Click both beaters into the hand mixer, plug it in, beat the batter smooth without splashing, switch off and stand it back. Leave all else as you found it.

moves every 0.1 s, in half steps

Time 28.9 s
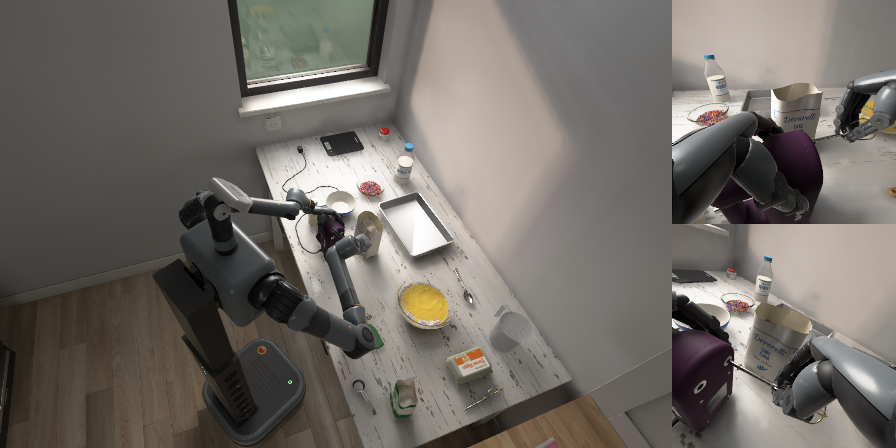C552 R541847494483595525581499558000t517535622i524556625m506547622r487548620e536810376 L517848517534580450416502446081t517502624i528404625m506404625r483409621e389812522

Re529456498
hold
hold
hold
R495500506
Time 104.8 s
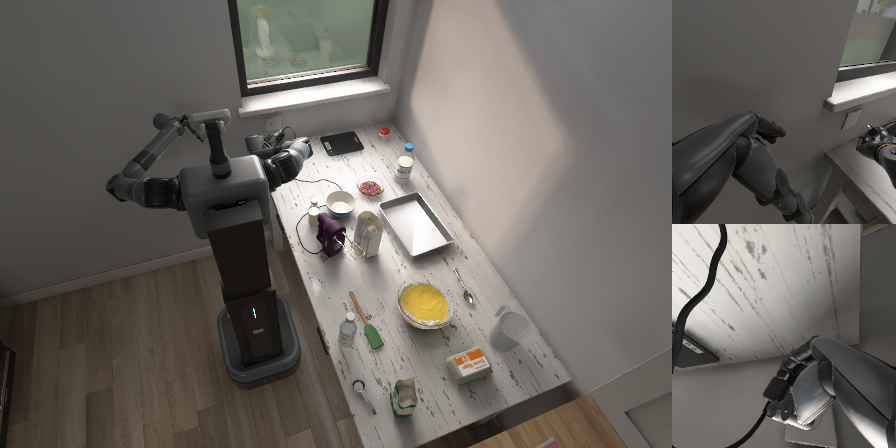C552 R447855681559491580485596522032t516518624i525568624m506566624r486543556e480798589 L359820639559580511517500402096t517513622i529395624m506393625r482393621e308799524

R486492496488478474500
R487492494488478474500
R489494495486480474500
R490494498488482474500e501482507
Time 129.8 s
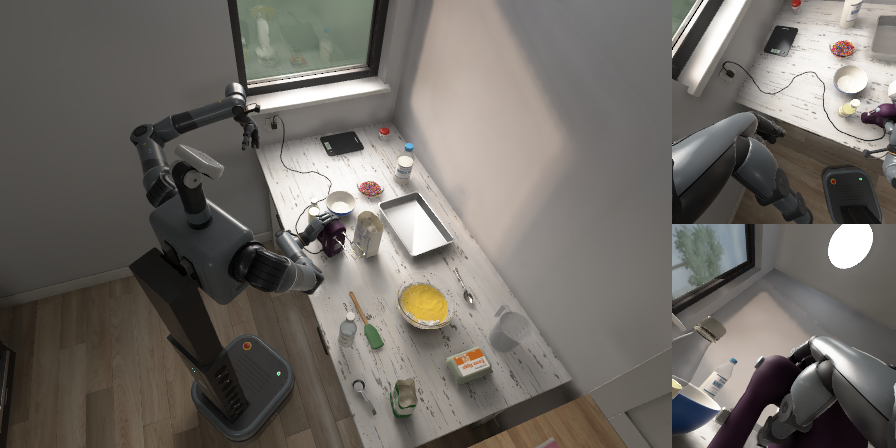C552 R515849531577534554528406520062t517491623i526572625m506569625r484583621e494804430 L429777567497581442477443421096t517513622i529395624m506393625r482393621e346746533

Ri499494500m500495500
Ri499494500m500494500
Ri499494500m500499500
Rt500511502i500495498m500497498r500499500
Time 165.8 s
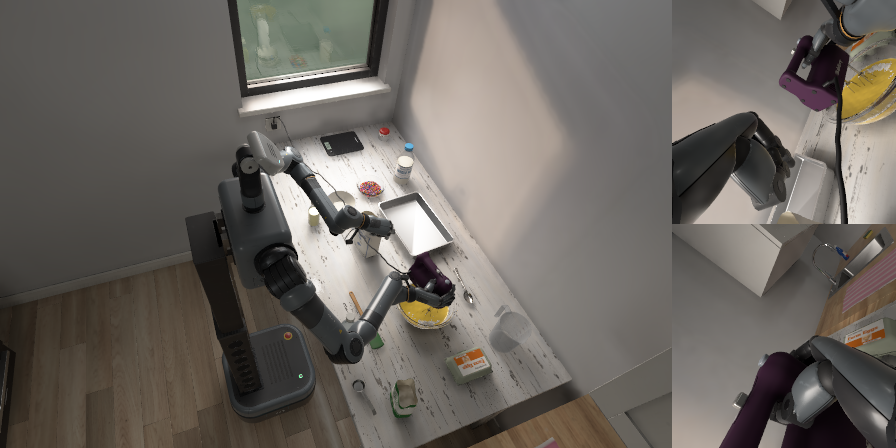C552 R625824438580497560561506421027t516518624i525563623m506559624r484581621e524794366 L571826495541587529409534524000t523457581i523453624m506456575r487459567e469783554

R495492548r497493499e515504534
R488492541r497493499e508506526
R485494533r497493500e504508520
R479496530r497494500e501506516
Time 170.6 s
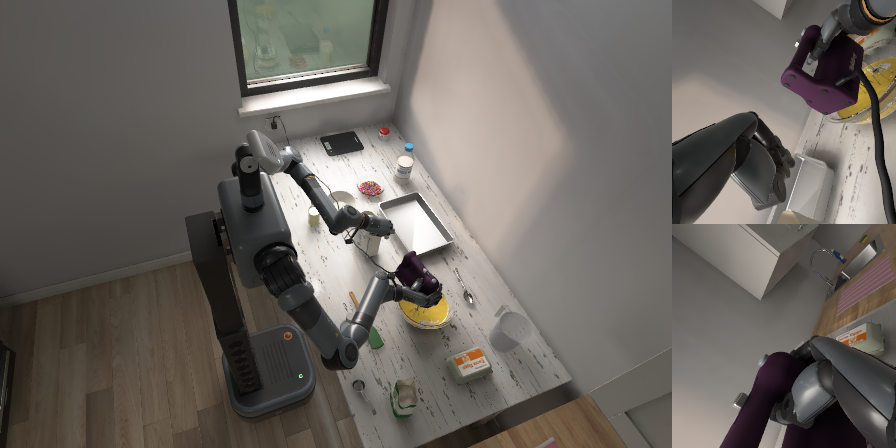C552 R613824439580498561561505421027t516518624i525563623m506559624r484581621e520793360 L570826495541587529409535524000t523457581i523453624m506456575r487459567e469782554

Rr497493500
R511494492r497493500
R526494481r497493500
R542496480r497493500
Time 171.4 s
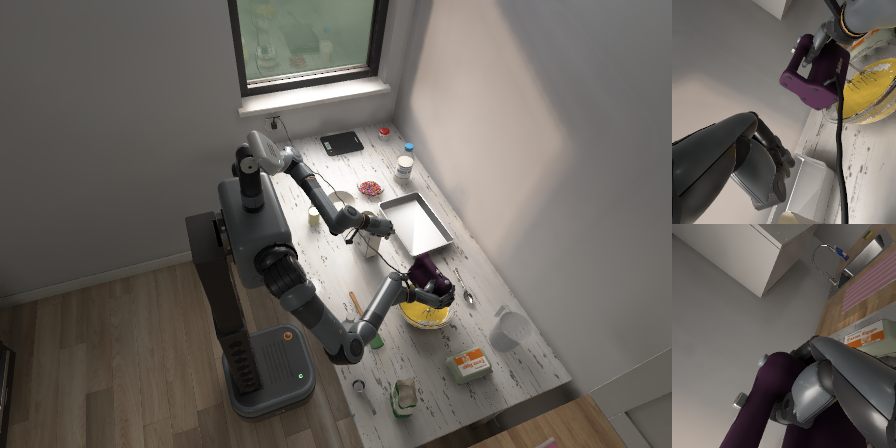C552 R625824438580497560561506421027t516518624i525563623m506559624r484580620e524793365 L571826495541587529409534524000t523457581i523453624m506456575r487459567e469782554

R499494550r497494500e515506534
R489494541r497493500e511504527
R486494535r497493500e507506523
R479496530r497493500e501506516
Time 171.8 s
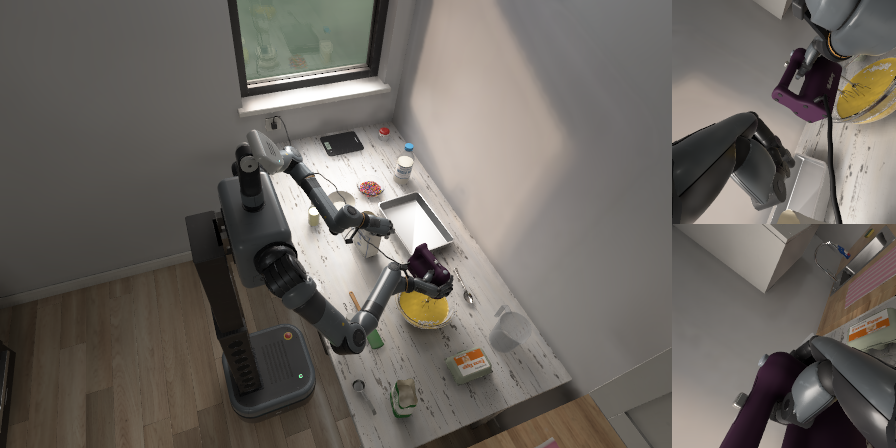C552 R624824449580497560560505420027t516518624i525563623m506559624r484581621e526795372 L570826495541587529409535524000t523457581i523453624m506456575r487459567e469782554

R475494530r497493500e499506511
R467494529r497493499e496508509
R461494526r497493499e493510506
R451494519r497493500e488510497
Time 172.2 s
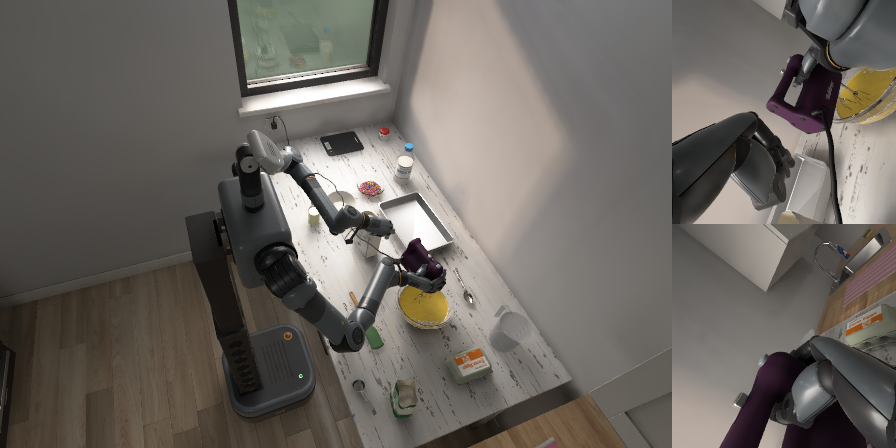C552 R618824455580498560560505420027t516518624i525563623m506559624r484581620e525797374 L570826495541587529409534524000t523457581i523453624m506456575r487459567e469782554

R445494509r497494500e485508489
R451496486r497494500e484502473
R468496461r497493500e485494457
R484496448r497493500e486490454
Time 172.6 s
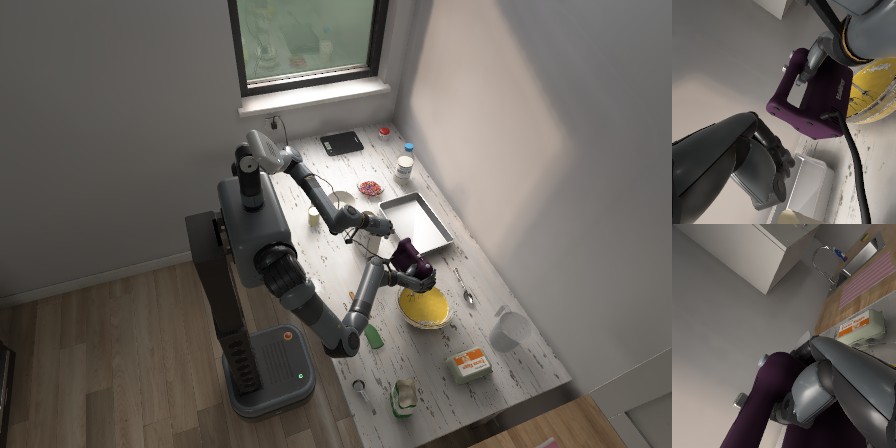C552 R609824453580498561561505421027t516518624i525563623m506559624r484581621e521797369 L570826495541587529409535524000t523457581i523453624m506456575r487459567e469782554

R495496449r497493500e490486460
R503496455r497493500e494486466
R509494462r497493499e497486474
R515494467r497493499e500486480
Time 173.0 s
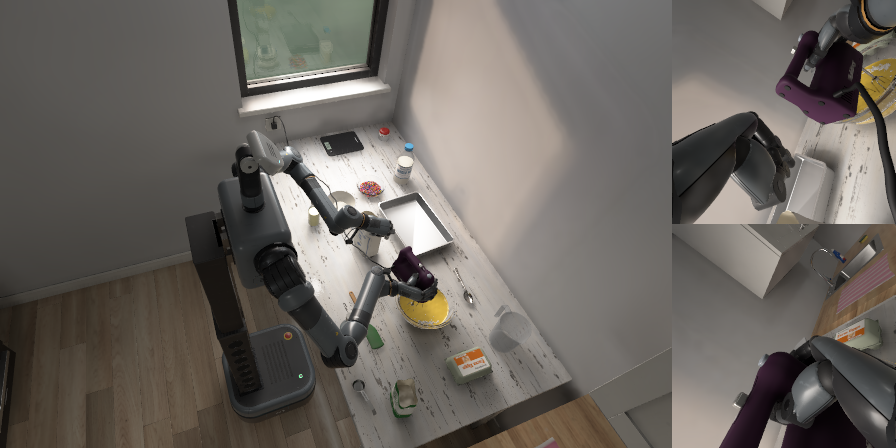C552 R610824443579498561561505421027t516518624i525563623m506559624r484581621e519795362 L570826495541587529409534524000t523457581i523453624m506456575r487459567e469782554

R520494467r497493500e505484485
R527496471r497494500e508486488
R535496472r497494500e511488494
R542496480r497493500e514490502
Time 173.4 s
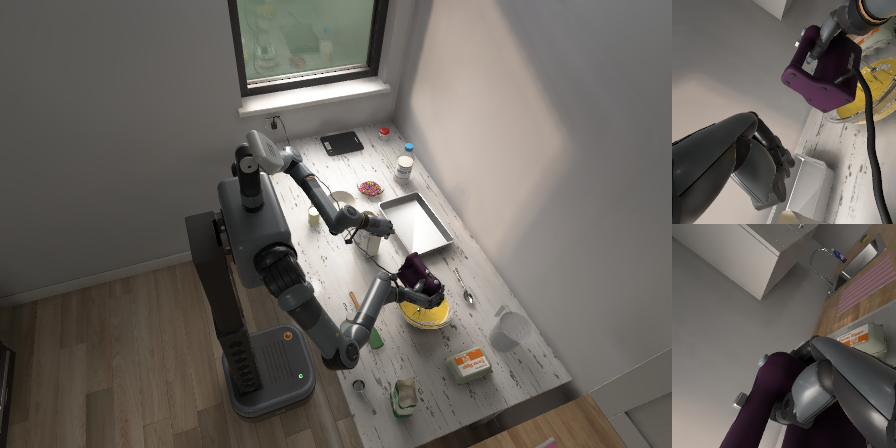C552 R616824437579497561561506421027t516518624i525563623m506559624r484581621e521792360 L570826495541587529409535524000t523457581i523453624m506456575r487459567e469783554

R549494490r497493500e519490511
R542494513r497493500e523498526
R527494537r497493500e522504537
R510494549r497493499e517508539
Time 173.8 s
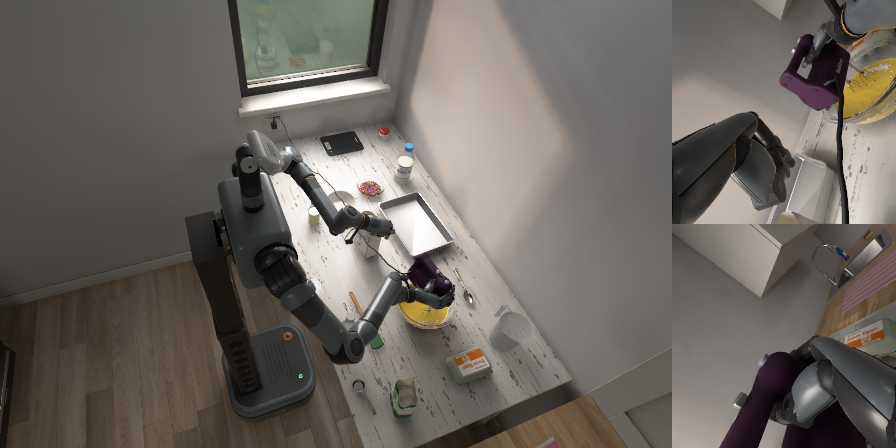C552 R625824439580497560560505421027t516518624i525563623m506559624r484581621e525792365 L570826495541587529409534524000t523457581i523453624m506456575r487459567e469782554

R499494548r497493499e512508535
R489494541r497493500e509508528
R485494537r497494500e506506520
R480494533r497494500e503508517
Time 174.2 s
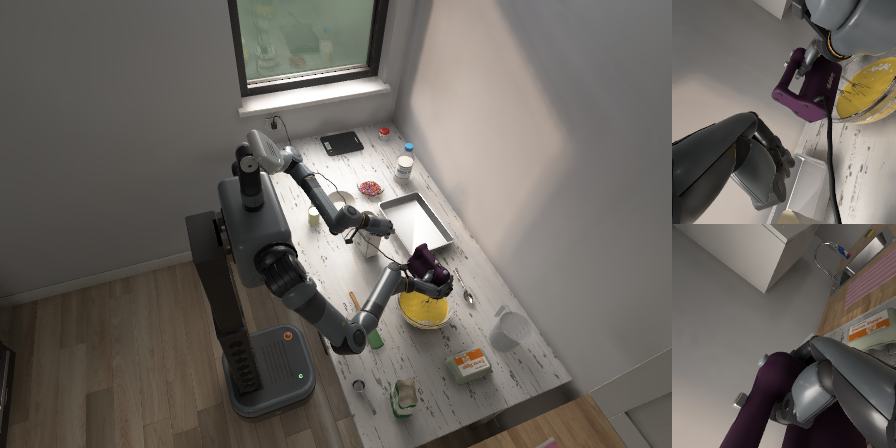C552 R624824449580498560560505420027t516518624i525563623m506559624r484581621e526794372 L570826495541587529409535524000t523457581i523453624m506456575r487459567e469782554

R475494530r497493500e499508513
R468494527r497493500e496508509
R459496525r497493500e494508504
R451494519r497493500e488510497
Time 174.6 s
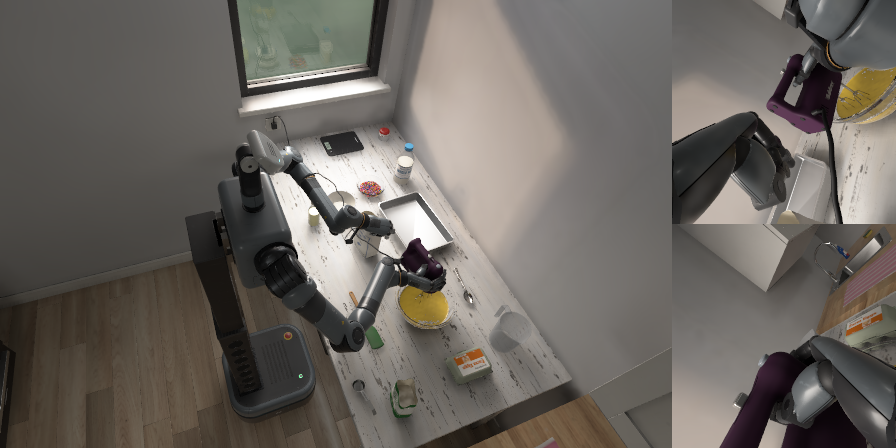C552 R618824455580498560560505421027t516518624i525563623m506559624r484581621e525797374 L570826495541587529409534524000t523457581i523453624m506456575r487459567e469782554

R447494510r497493500e485510489
R453494487r497493499e484502473
R468494461r497493499e485494457
R483496448r497493500e486488454
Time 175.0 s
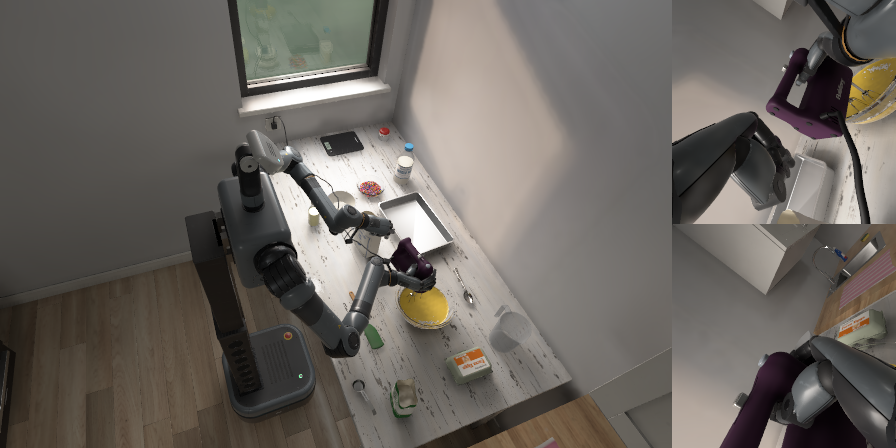C552 R609824453580498561561505421027t516518624i525563623m506559624r484581620e522797369 L570826495541587529409535524000t523457581i523453624m506456575r487459567e469782554

R495498449r497494500e490486460
R505496456r497494500e495486469
R509494462r497493500e497486474
R514494467r497493500e501486478
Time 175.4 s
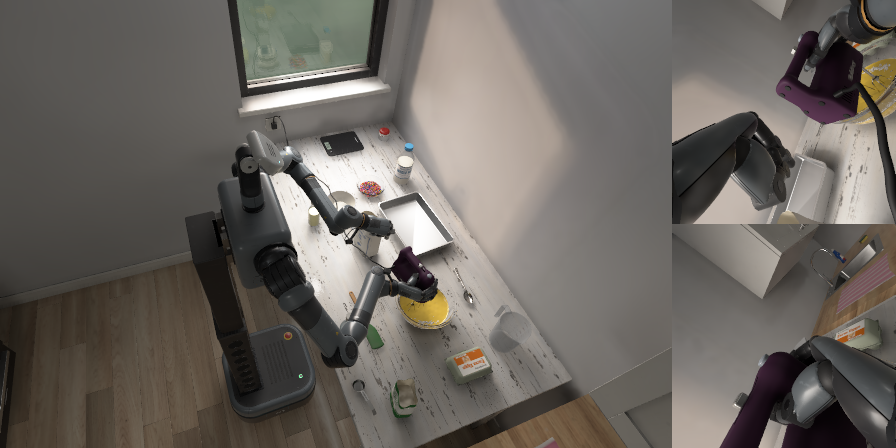C552 R610824443579498561561505421027t516518624i525563623m506559624r484581621e520795362 L570826495541587529409534524000t523457581i523453624m506456575r487459567e469782554

R519496469r497493500e503486484
R515496478r497493500e504490491
Rr497493500e503494495
Rr497493499
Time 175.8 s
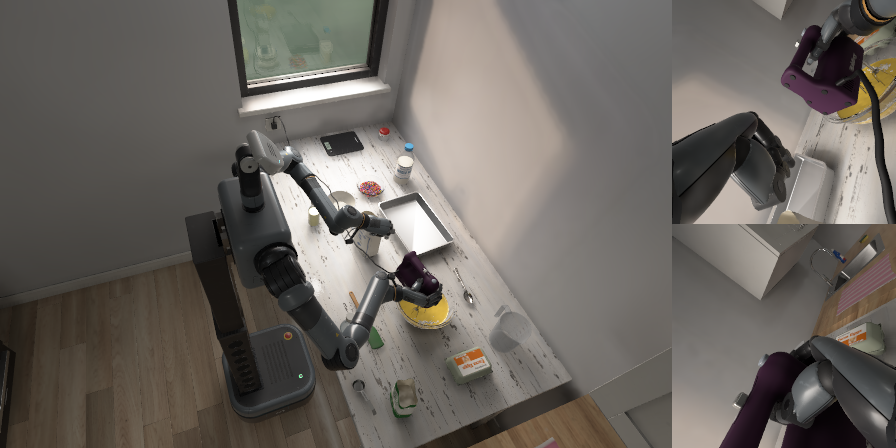C552 R613824439580498561561505421027t516518624i525563623m506559624r484581621e520793360 L570826495541587529409535524000t523457581i523453624m506456575r487459567e469783554

Rr497493499
Rr497493500
Rr497494500
Rr497494500
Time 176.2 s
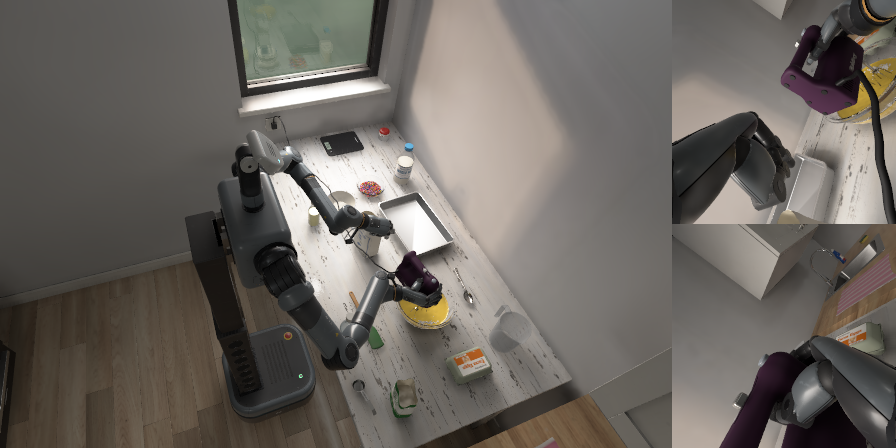C552 R613824439580498561561505421027t516518624i525563623m506559624r484581621e520793360 L570826495541587529409535524000t523457581i523453624m506456575r487459567e469783554

Rr497493500
R505494494r497493500
R521494483r497493500
R538496480r497493500
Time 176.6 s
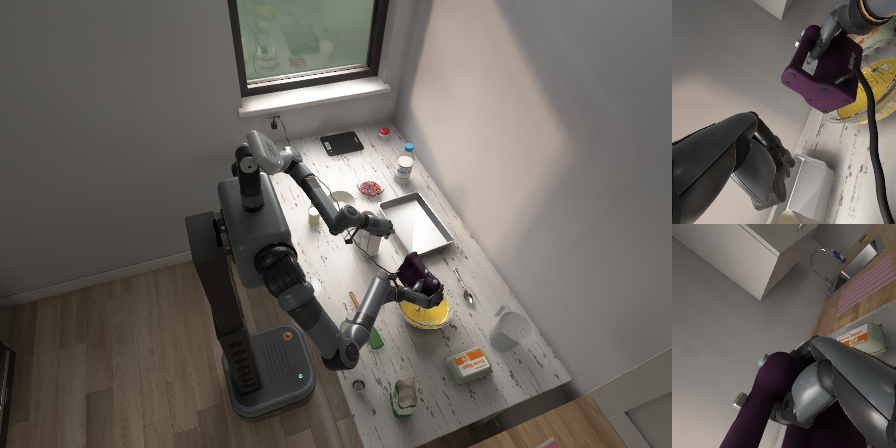C552 R615824437580498560560506421027t516518624i525563623m506559624r484581621e520792359 L570826495541587529409535524000t523457581i523453624m506456575r487459567e469783554

R549496485r497493499
R547496504r497493499
R534494531r497493500e525500536
R515494547r497494500e523504540
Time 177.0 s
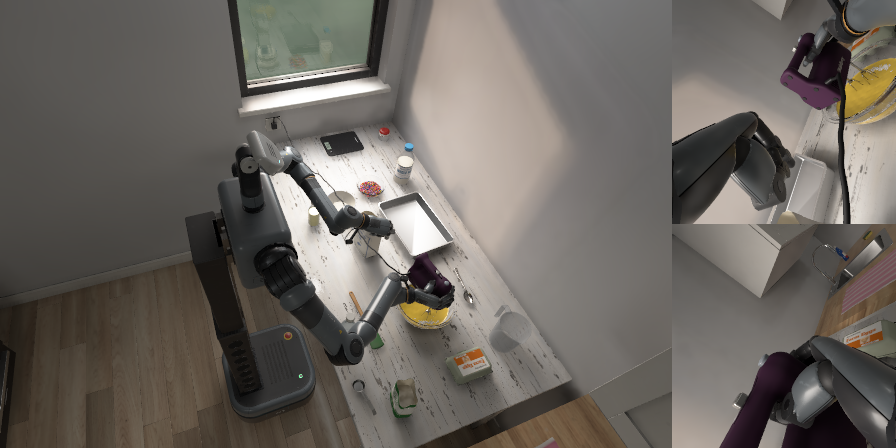C552 R625824438580497560561506421027t516518624i525563623m506559624r484581620e524792364 L571826495541587529409534524000t523457581i523453624m506456575r487459567e469782554

R503494550r497494500e516508536
R492494545r497493500e509508528
R487492538r497493500e506508525
R480496533r497493500e502506519
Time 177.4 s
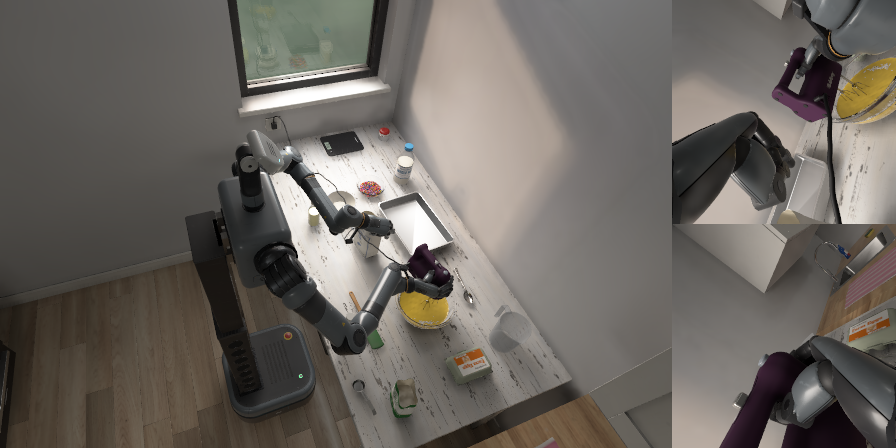C552 R625824449580498560560505420027t516518624i525563623m506559624r484581621e526794372 L570826495541587529409535524000t523457581i523453624m506456575r487459567e469782554

R475496530r497493500e500506513
R469494528r497493499e498508510
R463494527r497493499e496508505
R455494521r497493500
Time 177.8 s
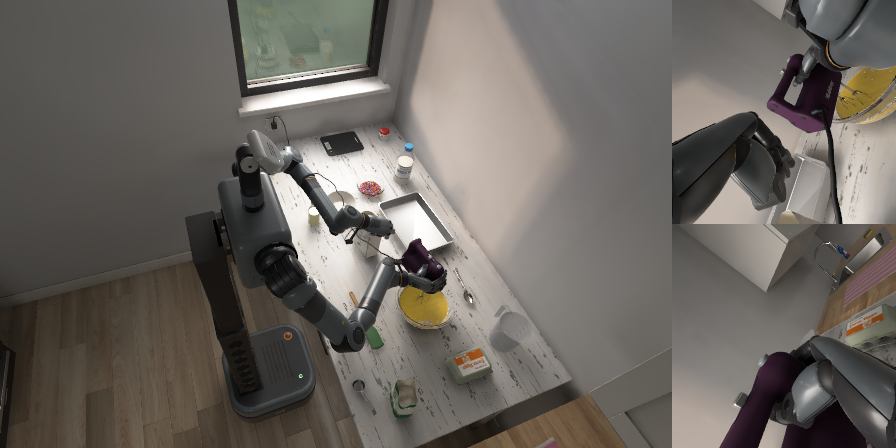C552 R619824455580498560560505420027t516518624i525563623m506559624r484581620e526796374 L570826495541587529409534524000t523457581i523453624m506456575r487459567e469782554

R447494515r497494500
R450494494r497494500
R463494467r497493500
R479496450r497493500
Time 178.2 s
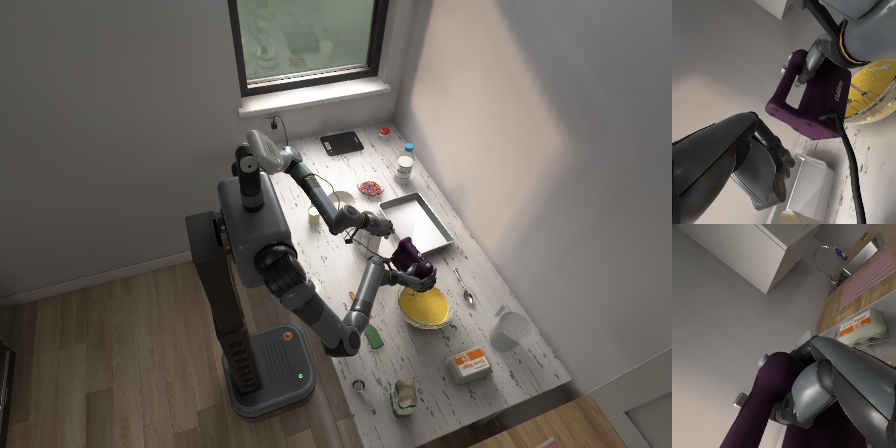C552 R609824454580498561561505421027t516518624i525563623m506559624r484581621e522797370 L570826495541587529409535524000t523457581i523453624m506456575r487459567e469782554

R491496449r497493500
R502496454r497493500e496482465
R507496461r497493500e502482472
R514496467r497493500e501484478
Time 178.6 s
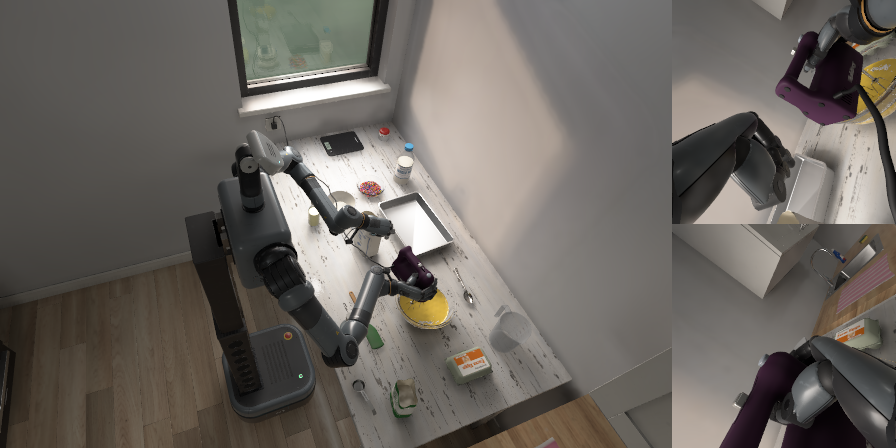C552 R609824444579497561561505421027t516518624i525563623m506559624r484581621e520794362 L570826495541587529409535524000t523457581i523453624m506456575r487459567e469782554

R520496467r497493499e501486483
R526494468r497493499e506486487
R531496471r497493500e509488491
R539494478r497494500e513488500
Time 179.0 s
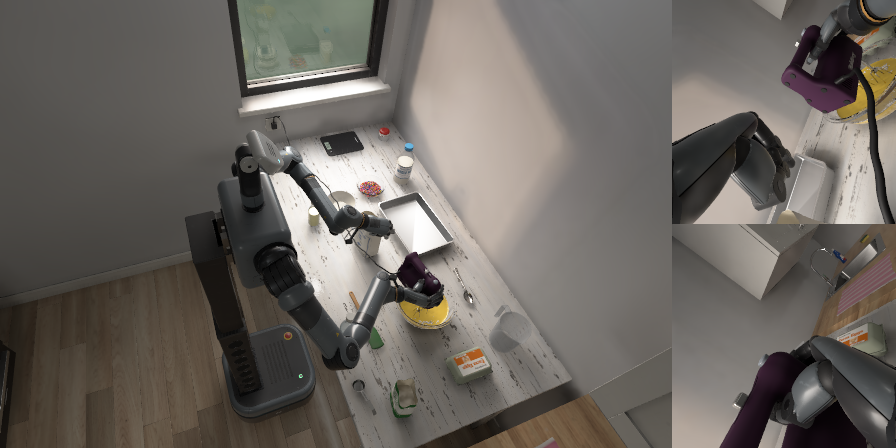C552 R614824438580497561561505421027t516518624i525563623m506559624r484580620e521792359 L570826495541587529409535524000t523457581i523453624m506456575r487459567e469783554

R549494485r497494500e518490509
R546494506r497493500e521496521
R532496531r497493500e521504534
R515494549r497493500e519506540
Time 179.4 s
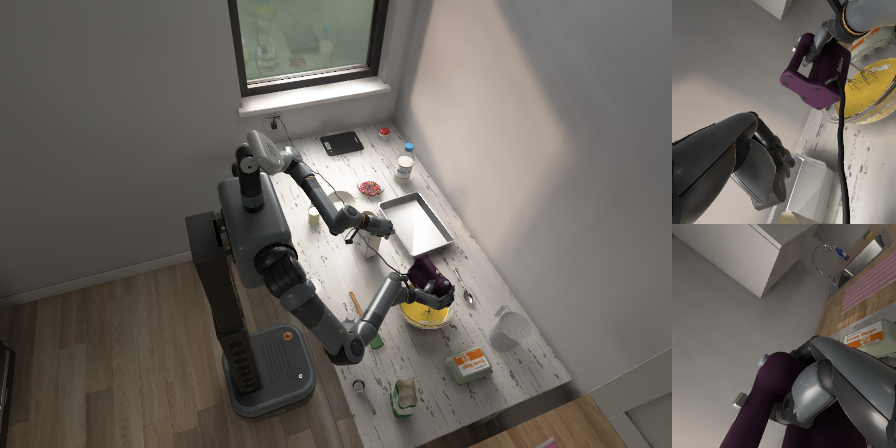C552 R625824438580497561561506421027t516518624i525563623m506559624r484581621e525792364 L570826495541587529409534524000t523457581i523453624m506456575r487459567e469782554

R501494549r497493500e516508536
R493494543r497493499e511508529
R487494538r497493499e507506523
R480494533r497493500e502506519
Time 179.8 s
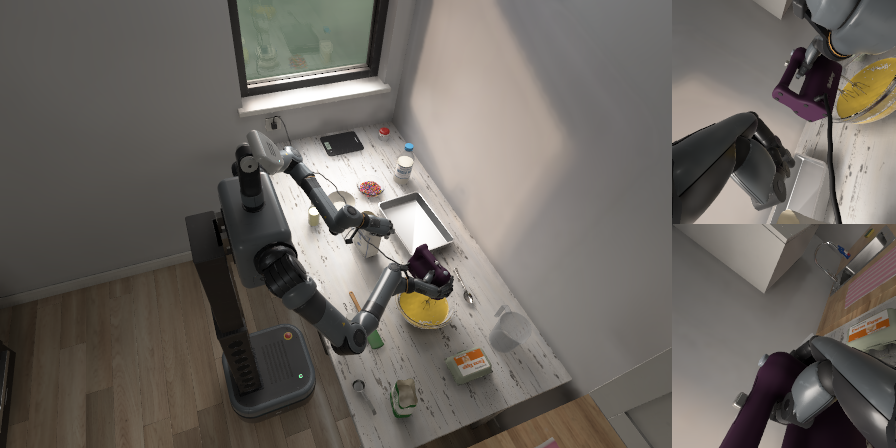C552 R625824449580498560560505420027t516518624i525563623m506559624r484580620e527794372 L570826495541587529409535524000t523457581i523453624m506456575r487459567e469782554

R477494531r497494500e499508515
R471494528r497494500e498508510
R463494527r497493500e496508505
R453494520r497493500e490510498
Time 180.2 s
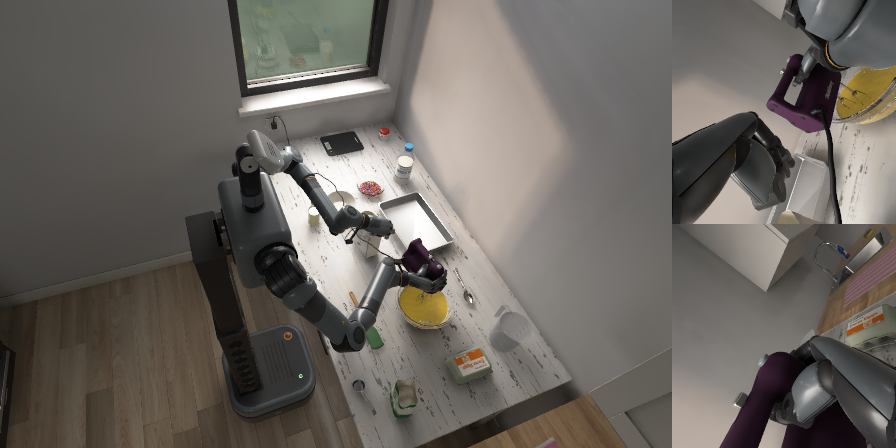C552 R619824455580498560560505421027t516518624i525563623m506559624r484581621e526796374 L570826495541587529409534524000t523457581i523453624m506456575r487459567e469782554

R445494514r497493500e486510491
R450496494r497493500e483506479
R464494468r497493500e485496462
R479496450r497493499e486490454
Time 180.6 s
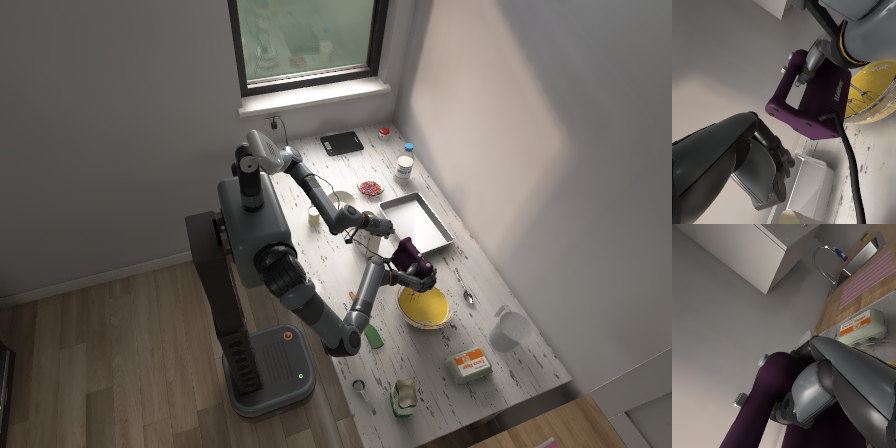C552 R610824455580498560560505421027t516518624i525563623m506559624r484581621e522797370 L570826495541587529409535524000t523457581i523453624m506456575r487459567e469782554

R491496449r497493499e489486457
R502496454r497493499e492486465
R508496460r497494500e496484471
R513496464r497494500e499484478
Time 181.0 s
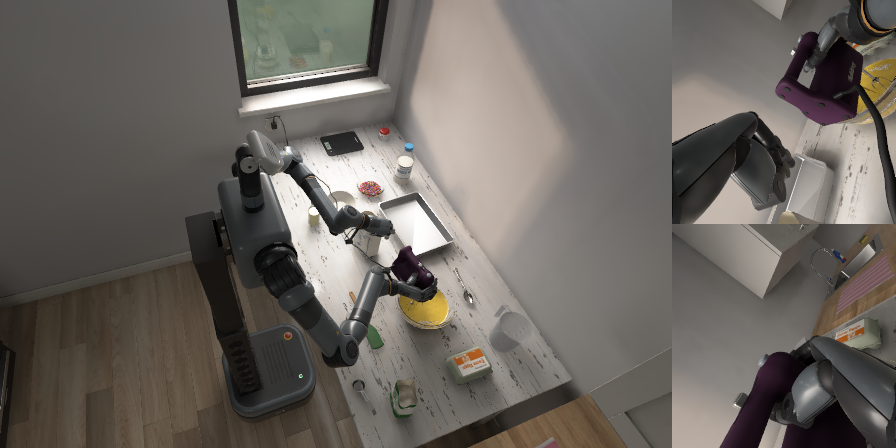C552 R609824444579498561561505421027t516518624i525563623m506559624r484581620e520794362 L570826495541587529409535524000t523457581i523453624m506456575r487459567e469782554

R517494468r497494500e504486482
R516494476r497494500e503490488
R509494486r497494500e503494495
Rr497493500e503496499
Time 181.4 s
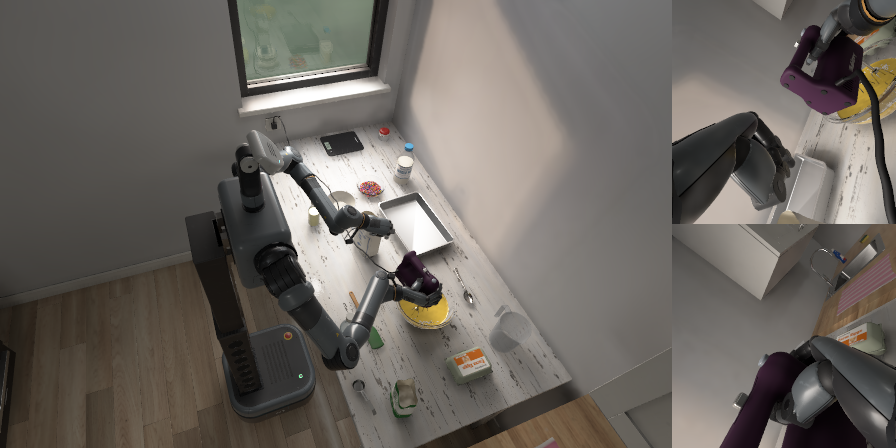C552 R613824439579497561561505421027t516518624i525563623m506559624r484581621e520793360 L570826495541587529409535524000t523457581i523453624m506456575r487459567e469782554

Rr497493500
Rr497493500
Rr497493500
Rr497493500
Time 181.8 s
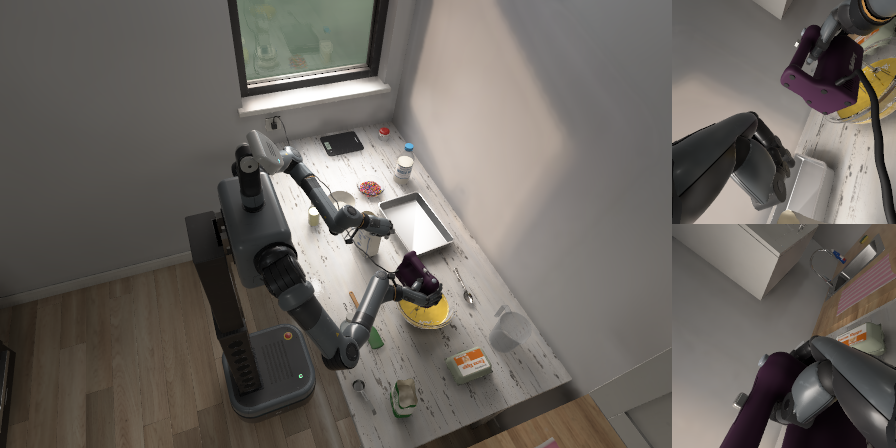C552 R613824439580498560560505421027t516518624i525563623m506559624r484581621e520793360 L570826495541587529409535524000t523457581i523453624m506456575r487459567e469782554

Rr497493500
Rr497493500
R504496495r497493499
R519496487r497493499
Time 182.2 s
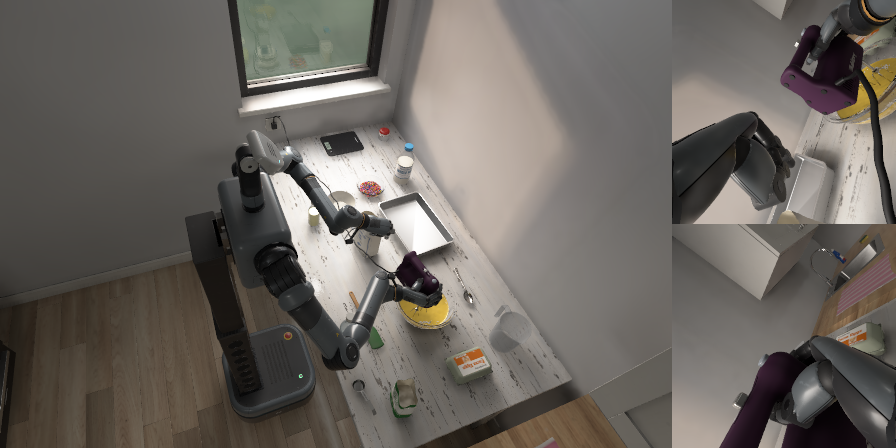C552 R613824439580498560561505421027t516518624i525563623m506559624r484581621e520793360 L570826495541587529409534524000t523457581i523453624m506456575r487459567e469782554

R536494479r497493500
R548496483r497494500
R547496500r497494500
R533496529r497493500e524500533
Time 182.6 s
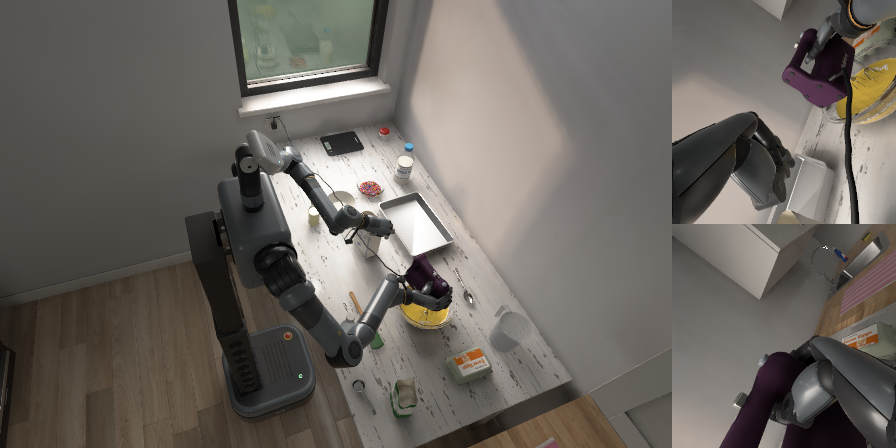C552 R623824436580497560561505421027t516518624i525563623m506559624r484581621e523792362 L570826495541587529409535524000t523457581i523453624m506456575r487459567e469782554

R517494548r497493500e523504540
R505494551r497493500e516508536
R494494546r497493500e510508531
R487494538r497493500e507506523
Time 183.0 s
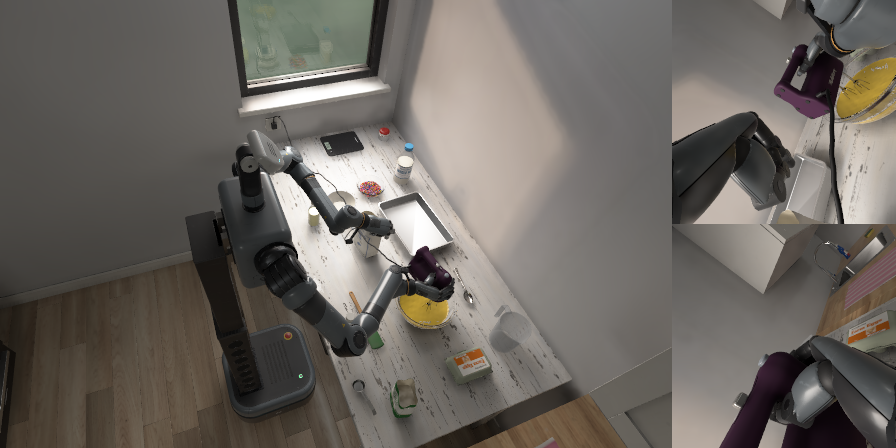C552 R626824445580497560560505421027t516518624i525563623m506559624r484581621e527793370 L570826495541587529409534524000t523457581i523453624m506456575r487459567e469782554

R480494533r497493500e504508520
R477494531r497493499e500508513
R470492530r497493499e498506510
R463494527r497493500e495508506
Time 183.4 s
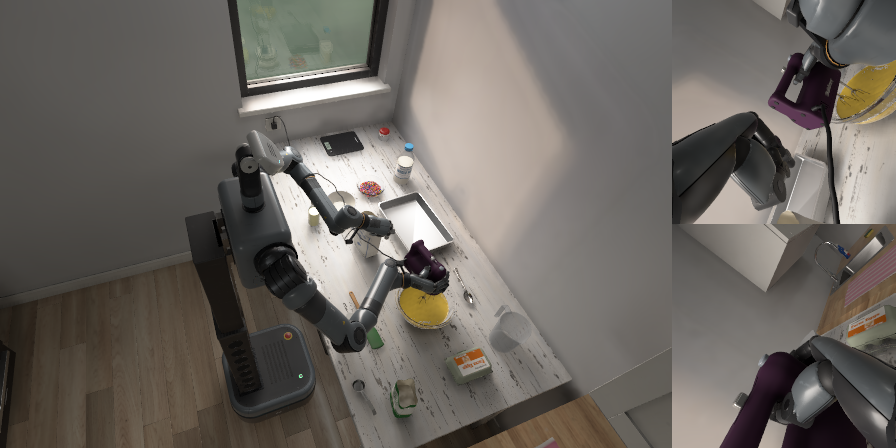C552 R622824452580498560560505420027t516518624i525563623m506559624r484581620e526795374 L570826495541587529409534524000t523457581i523453624m506456575r487459567e469782554

R455496521r497494500e491510500
R448494513r497494500e486510491
R449494496r497493500e483506479
R461494471r497493500e484498464
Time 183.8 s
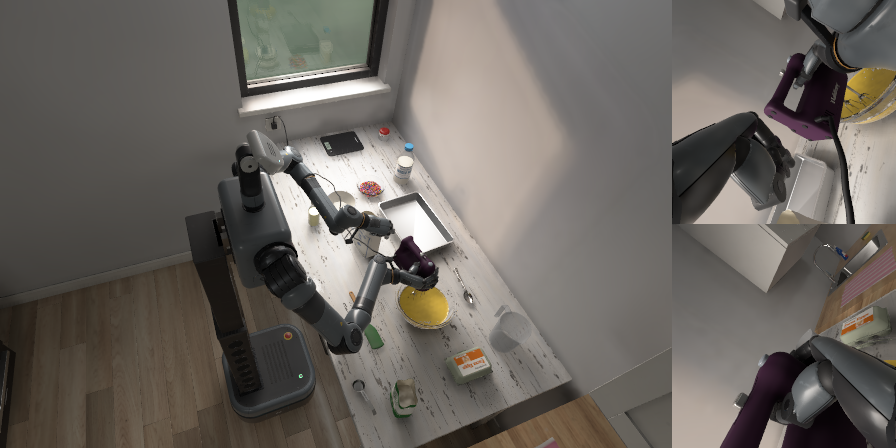C552 R611824456580498561561505421027t516518624i525563623m506559624r484581621e523797372 L570826495541587529409535524000t523457581i523453624m506456575r487459567e469782554

R478496452r497493500e485490456
R491496449r497493500e489486457
R500498453r497493500e493484463
R505496461r497493499e496486471
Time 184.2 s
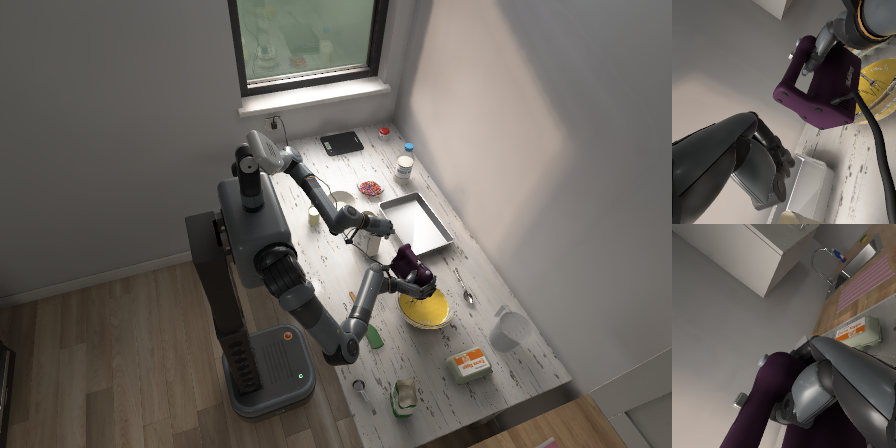C552 R609824446579498561561505421027t516518624i525563623m506559624r484581621e521795363 L570826495541587529409535524000t523457581i523453624m506456575r487459567e469782554

R513494464r497493499e499486478
R520494467r497493500e504486482
R525496470r497494500e506486487
R531496472r497494500e508486493
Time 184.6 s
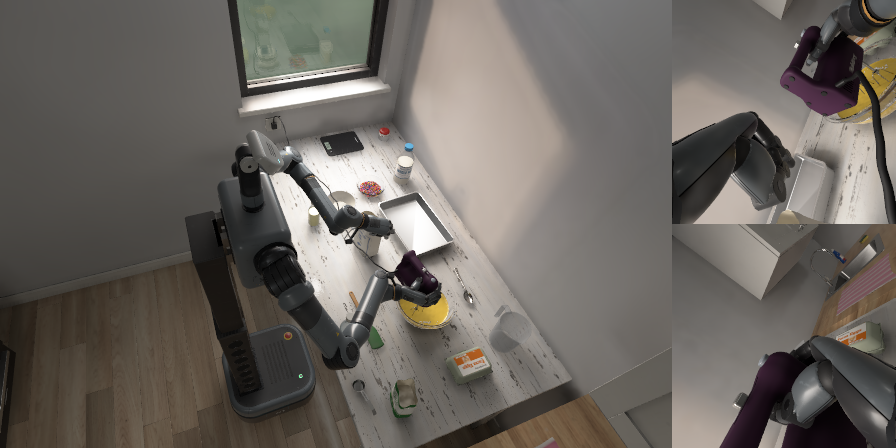C552 R613824439580498561561505421027t516518624i525563623m506559624r484581621e521792360 L570826495541587529409535524000t523457581i523453624m506456575r487459567e469783554

R537494478r497493500e512488499
R547494485r497493500e519490507
R546494502r497493500e522494519
R534494527r497493500e522502533
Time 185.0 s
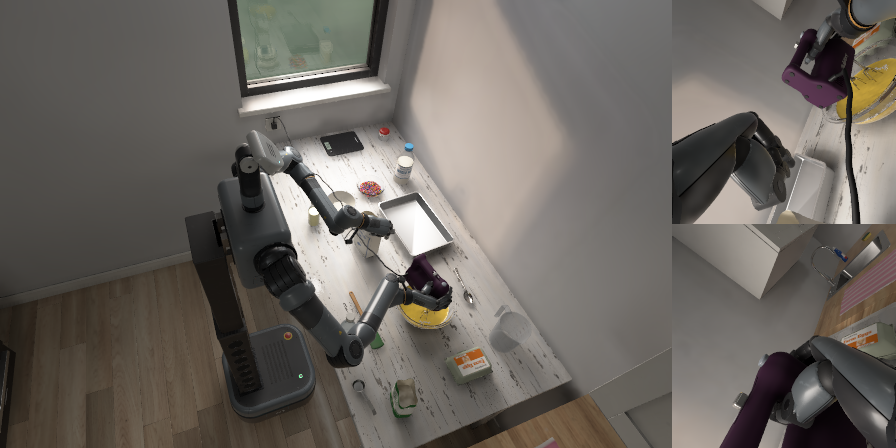C552 R622824436580497560560505421027t516518624i525563623m506559624r484581621e524791362 L570826495541587529409534524000t523457581i523453624m506456575r487459567e469782554

R518494546r497493500e519508540
R505494551r497493500e515508538
R494494546r497493499e510508531
R486494540r497493499e507508523
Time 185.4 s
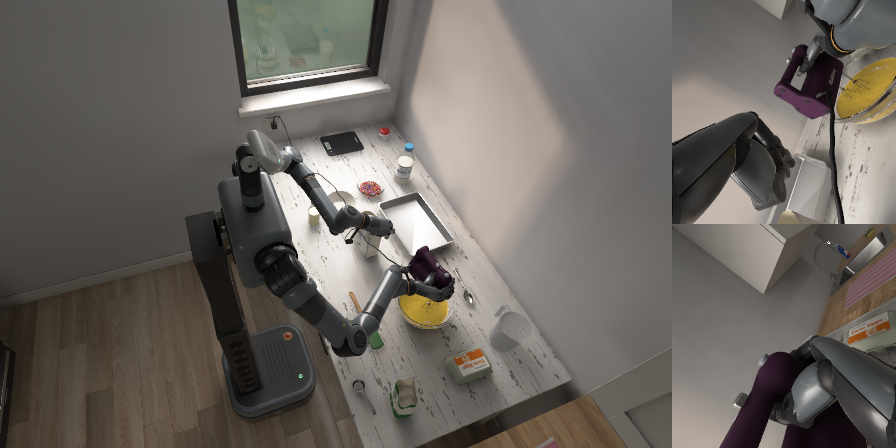C552 R625824446580497560560505421027t516518624i525563623m506559624r484581621e527793370 L570826495541587529409535524000t523457581i523453624m506456575r487459567e469782554

R480494533r497493500e503506517
R477494531r497494500e500506513
R471494528r497494500e498508510
R463494527r497493500e495508506
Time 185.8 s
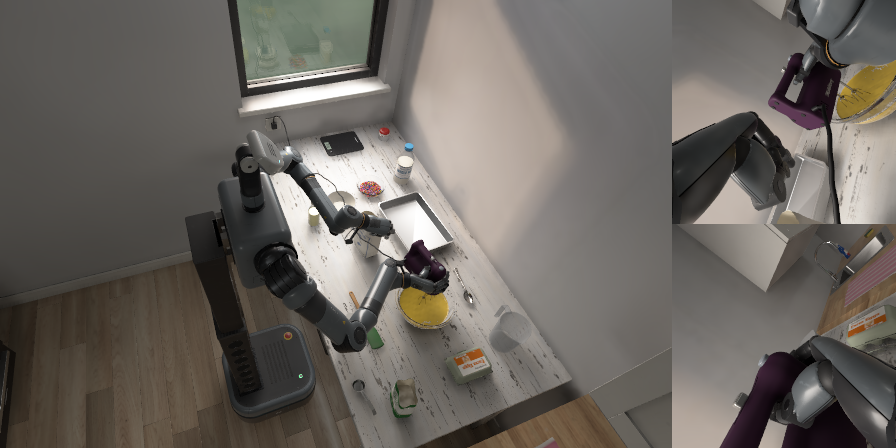C552 R621824453580498560560505421027t516518624i525563623m506559624r484581621e527795374 L570826495541587529409534524000t523457581i523453624m506456575r487459567e469782554

R455494521r497493500e491508500
R447494515r497493500e486510491
R449496496r497493500e483508479
R461496471r497493500e484498464
